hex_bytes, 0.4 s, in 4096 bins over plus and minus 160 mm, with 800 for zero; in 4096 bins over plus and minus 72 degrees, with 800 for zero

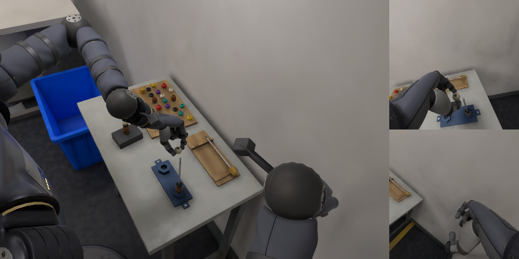R 216 510 267, 0 100 0, 78 0 62, 21, tips 16 22 106, 17 73 107, 6 44 74, -10 40 66, -22 39 59. L -9 660 525, 26 93 -27, -73 0 -69, 8, tips 15 -31 124, 15 -64 125, 7 -45 63, -10 -43 56, -22 -42 51. Base. Camera 895, 5 74 67, 100 -6 0

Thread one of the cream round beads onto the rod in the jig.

800800800800800800C7B80080080080080080080080080080080080080080080083D81982F7FA7FF7FDFFF800800800800800800800800800800800800800800800800800800
